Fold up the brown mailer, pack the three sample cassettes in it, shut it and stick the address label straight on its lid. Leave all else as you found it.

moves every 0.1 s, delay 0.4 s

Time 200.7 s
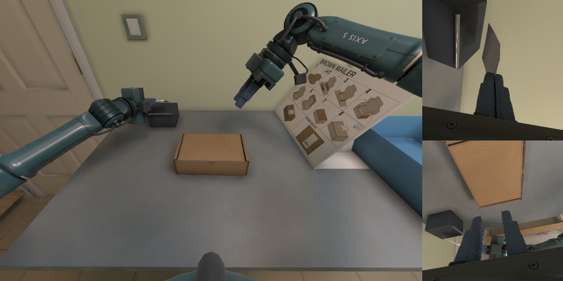C538 R519549359443582501497500400026e594521299 L451563393524527593500404527000e392566285 E500538

L540501471496501500500
L539500471496501500500
L540500471496501500500
L539500472497501500500
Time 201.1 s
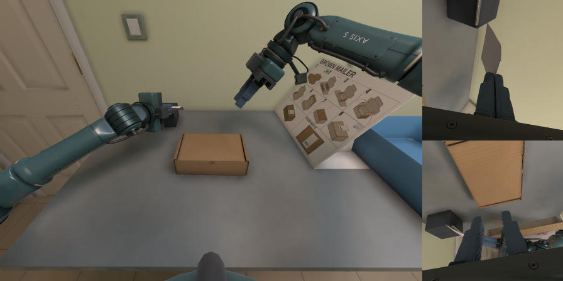C538 R519549359443582501497500400026e594521299 L468564380525532591500406533000e397568289 E500538

L539501471496501500500
L539501471496500500500e530500516
L540501470496501500500e531494517
L536500473497501500500e529492515
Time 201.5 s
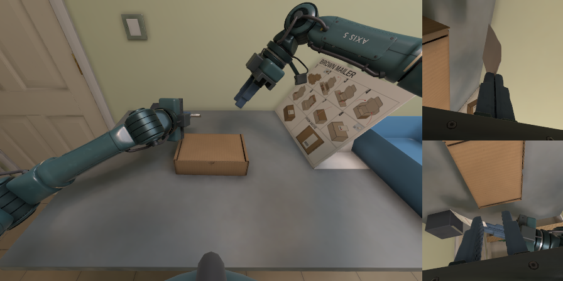C538 R519549359443582501497500400026e594521299 L486564367527537589501408539000e407570295 E500538

L522500484498500500500e519495509
hold
L500501500
hold
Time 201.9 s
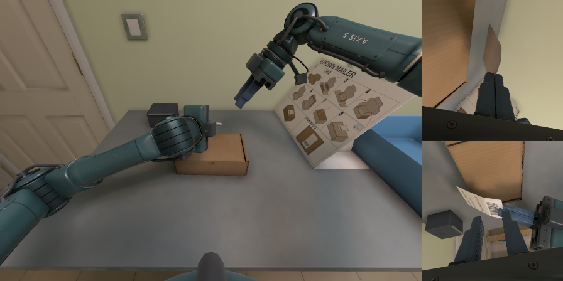C538 R519549359443582501497500400026e594521299 L503564354528542586501410544000e420569302 E500538

R499502500 L500501500
R494509502500500493500 L497510499e491492500
R488518505500500485500 L495520497500500501500e484483501
R484521505500500481500 L495521495e486478503
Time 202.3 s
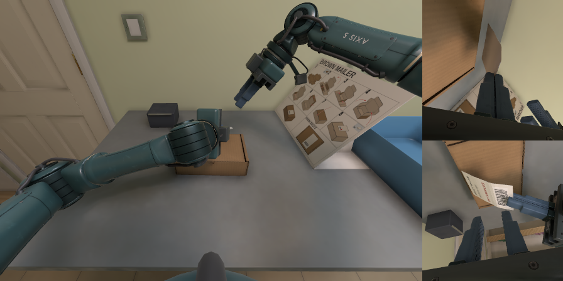C538 R519549359443582501497500400026e594521299 L507565351528544586501411545000e422568302 E500538

R486521505500500481500 L498519493e491476504
R487519505500500482500 L500517492499500500500e494474505
R486520505500500482500 L499515493e497473505
R486521505500501482500 L499515495e499473505
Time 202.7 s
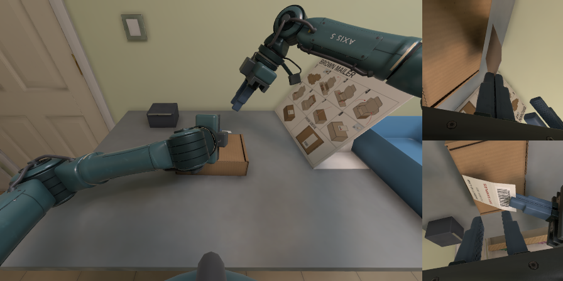C538 R516555360456590501497500400026e584518303 L506570350527543586501411545000e417562303 E500538

R488521505501501483500 L499514496e503473505
R491523503501500487500 L500512496e504476504
R493526501500500492500 L500510497e506479503
R497530500 L500506499
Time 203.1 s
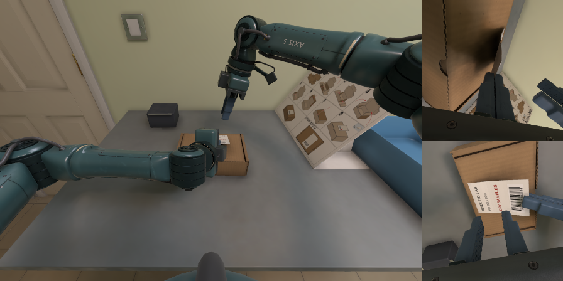C538 R509564362482598500498500400026e566516307 L505578347527544586501411545000e416551305 E500538

R499532500500500499500
R500525500
R499517499 L500500500
R500513500
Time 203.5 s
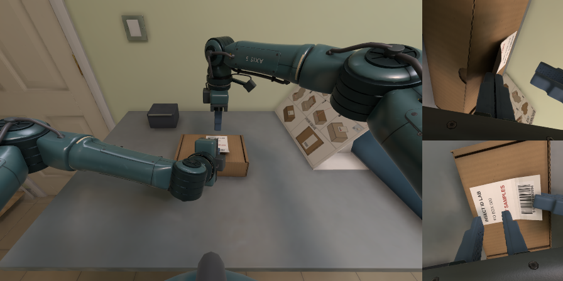C538 R505576363499600500497500400026e557521309 L505584346527544586501411545000e418543307 E500538

R500511500
R500507500
hold
hold
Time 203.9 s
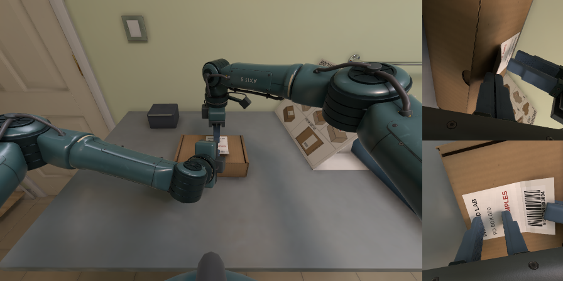C538 R505586363500600500497500400026e558525310 L505584346527544585501411545000e418543307 E500538

Re500502500 L500499500500500501512e506480502
L500498501
L500497501500499501500
L499498498
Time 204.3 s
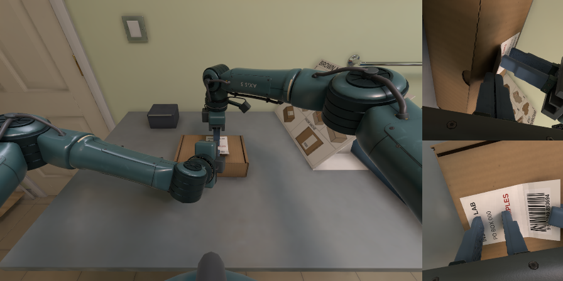C538 R505588363499600501497501400026e558526310 L505584346527544586501411545000e418543307 E500538

L497495490
L494491482
L492489480
R500502500 L490488482
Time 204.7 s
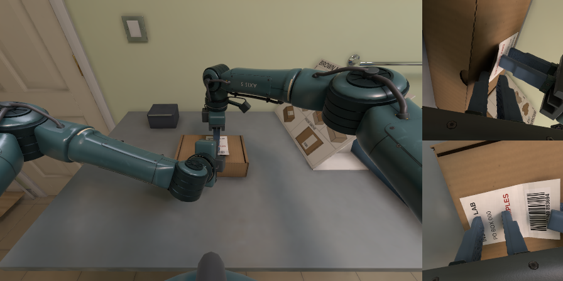C538 R505588363499600501497501400026e558526310 L505583346527544586501411546012e419538307 E500538

R500495497 L480484487
R500487494 L468480492
R500487488 L462478494e458483476
R500493483 L463479495e460484473
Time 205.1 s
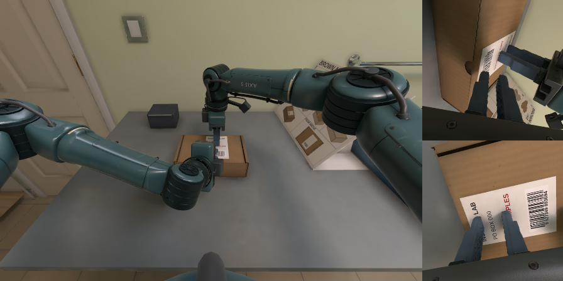C538 R505588363499600501497501400026e558526310 L502579338527544586501411545012e416536306 E500538

R500498482 L478487498
R500500484 L494496500
R501504489
R500507494
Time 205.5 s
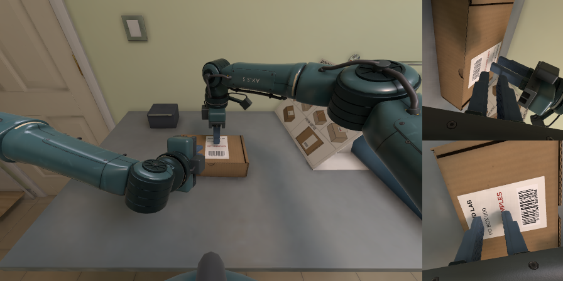C538 R505584359499600500497500400026e562522309 L488570334527544586501411545012e399529296 E500538

R500509496
R500509497
R500509497 L500500500
R500508498
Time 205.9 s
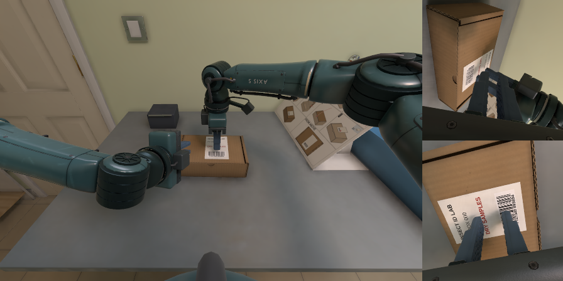C538 R505585353499600500497500400026e565521308 L485569334527544586502411545012e397529295 E500538

R500505499
hold
hold
R502484500499501500534 L479501500496502503540
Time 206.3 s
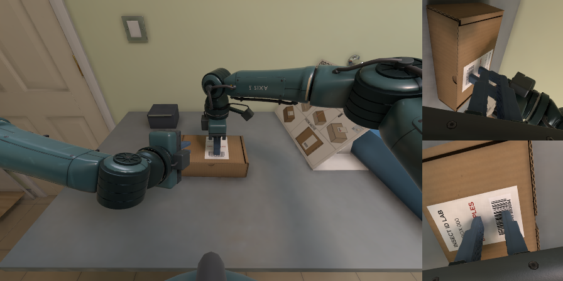C538 R505588352499600500497500400026e566523309 L485569334526544586502411545012e397529295 E500538

R507464502500503501500 L458501499492505506540
R518460507501510505500 L450500497491505506540
R531470512501517508500 L453500496491505506540
R540476516502520509500 L454500497490505506536
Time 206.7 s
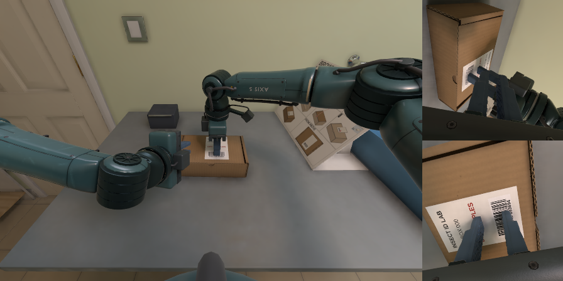C538 R505586351499600500496500400027e566521308 L481569334526547584504412548016e393528291 E500538

R540477516502521509500 L453500497490505506500
R540476517502522510500 L452500497491506506500
R541477517502522510500 L452501497491506506500
R542477517502522510500e528495484 L453501497491505506500
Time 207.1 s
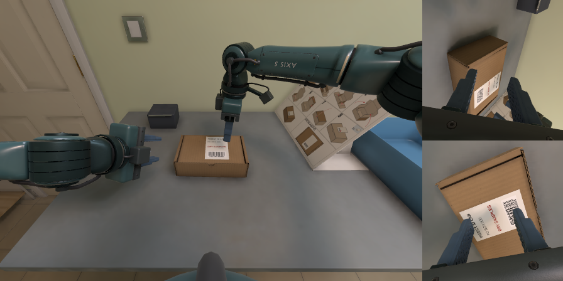C538 R518571357489599504474501403060e579516304 L460569333528561574516421559052e374529266 E500538

R542477518503522510500 L453500497491505507500
R542477518503522510500 L452500497491506507500
R541477518502521510500 L456500497491505506500
R541477518503521511500 L473501497494503504500
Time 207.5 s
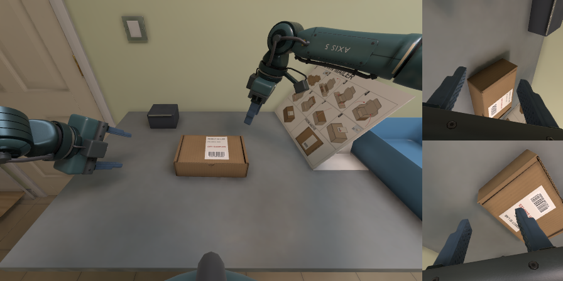C538 R536561364477596513443497418060e594514297 L438569331528572563527431567070e367535247 E500538

R541477518504521512500 L491500499
R542476519504521513500 L499500500
R542475519504520513500
R542476519504520513500
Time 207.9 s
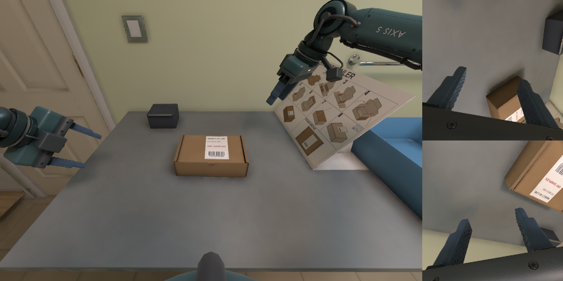C538 R555550372468591526420489441060e603514291 L421568330526581552537442572070e366538240 E500538

R542476519505520513500
R543476519505520513500
R543475519505520513500
R543475519504521513500
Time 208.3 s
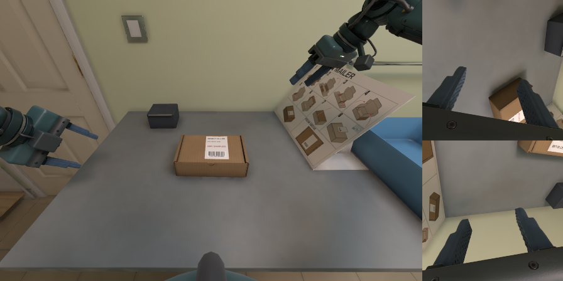C538 R574539381461582542409474467060e609516287 L421568330526581552538442572070e366538240 E500538

R541477518504519512500
R524486511503511507500
R507496503501504501500
hold
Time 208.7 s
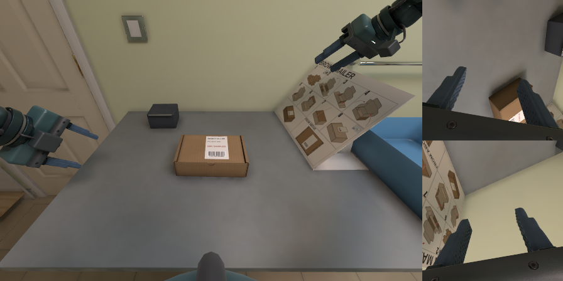C538 R594528389462570560410456494060e609515286 L421568330526581552538442572070e366538240 E500538

R500500500
hold
hold
B500496500
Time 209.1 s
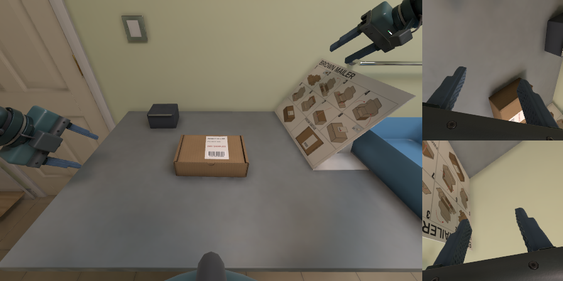C538 R601524392464567565413451502060e608515287 L421568330526581552538442572070e366538240 E500538

B499489501
B499482502
B500476503
B500472503
B500469504
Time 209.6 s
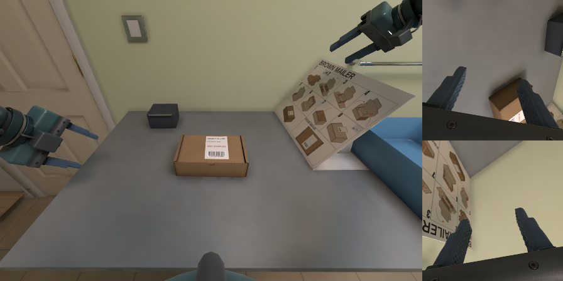C538 R601524392465567565413452502060e610515287 L421569330526581552538442572070e367538240 E500538

B500468504
B500468504
B500471503
B500476503
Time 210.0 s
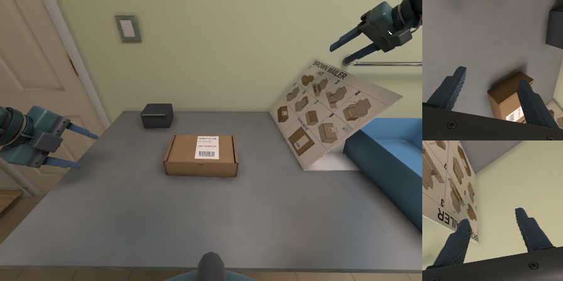C538 R601525392465567565413451502060e610515287 L421569330526581552538442572070e368538239 E500538

B500482502
B500488501
hold
hold
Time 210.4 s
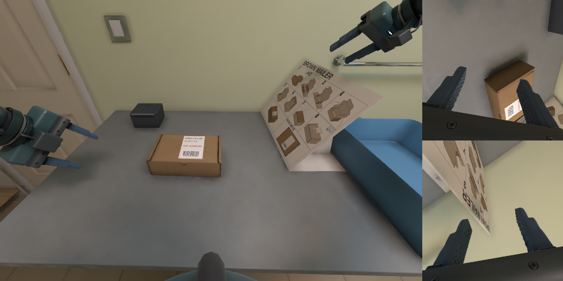C538 R601525392464567565413451502060e609515287 L421568330525581552538442572070e367538240 E500538

hold
hold
hold
hold
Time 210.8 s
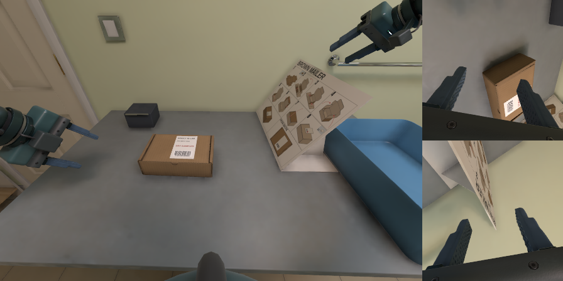C538 R601525392464567565413451502060e608515287 L420568330525582552538442572070e366538240 E500538

hold
R497518500
R493535500
R491537500
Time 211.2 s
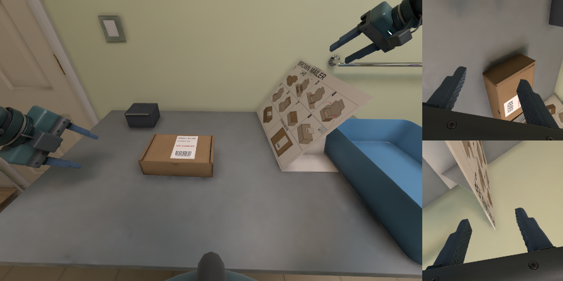C538 R601525392464567565413451502060e608515287 L421568330526581552538442572070e366538240 E500538

R488529500500499500500
R486526500
R488523500
R493514500
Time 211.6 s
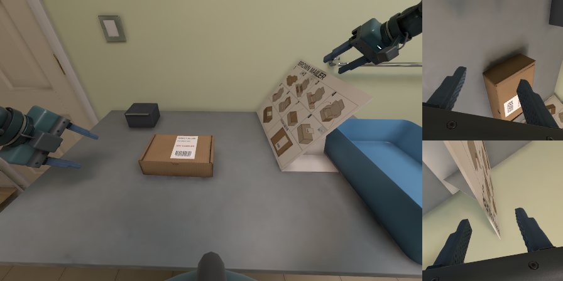C538 R598536392465567565413452502060e613520284 L421568330526582552538442572070e366538240 E500538

hold
hold
R500500500
R500500500500500500460
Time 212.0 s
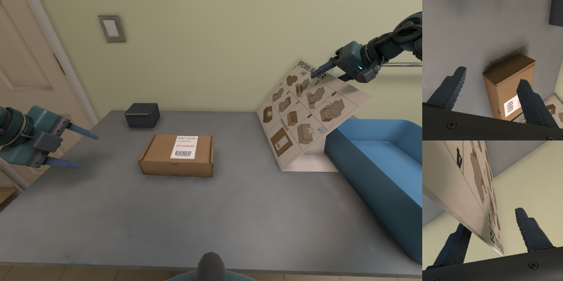C538 R593545392464567565412452502060e616524283 L421568330526581552538442572070e366538240 E500538

R500500500500500500460
R500500500500500501460
R500500500499500501460
R500500500499500500461
hold
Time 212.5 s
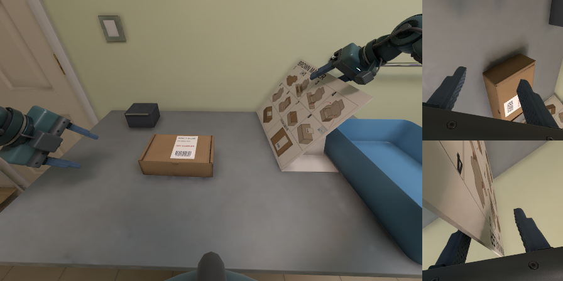C538 R593545392464567565412452502048e616524283 L421568330526581552538442572070e366538240 E500538

hold
hold
R499499500
R498493499
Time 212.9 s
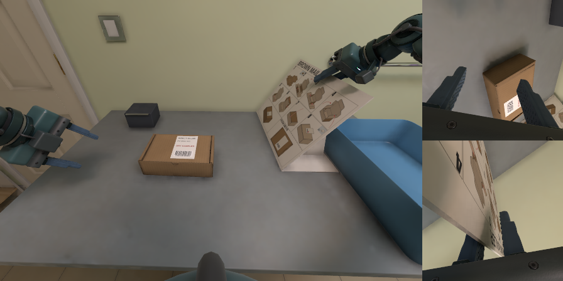C538 R593545392464567565413451502012e615524283 L421568330526581552538442572070e366538240 E500538

R496486497
R493481495501500500500
R490481495
R494488496
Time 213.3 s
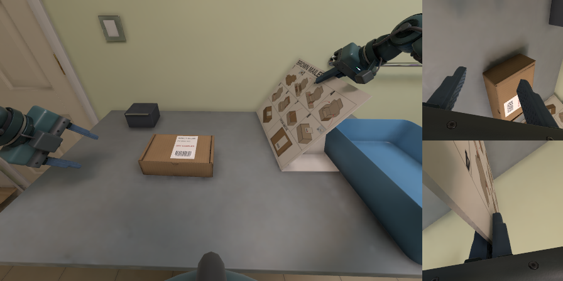C538 R593545391464568564413451502003e615524283 L421568330526582552538442572070e366538240 E500538

R497495499501500501500
R500499500
hold
hold
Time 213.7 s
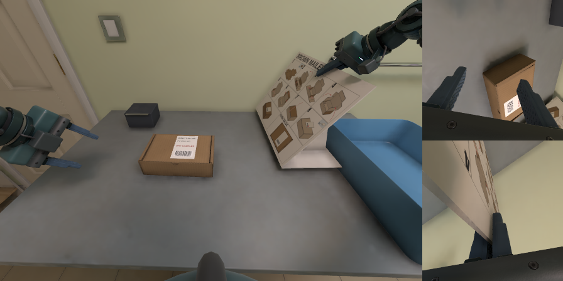C538 R590538390464568564412452502003e615521282 L421568330526581552538442572070e366538240 E500538

hold
hold
R500498500
hold
hold
